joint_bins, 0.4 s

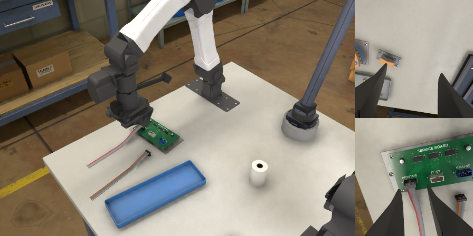R joints -1 13 106 60 90 -6, 342 -312 49, 1 0 -100, -9 100 0, 37. L joints 1 23 75 80 90 -1, 399 296 126, 3 -1 -100, 3 100 -1, 75. Camera 775 330 742, -49 -56 -67, -74 67 -2

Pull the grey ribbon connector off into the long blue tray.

125 135 131 120 129 124 126 128 128 128 128 128 128 255
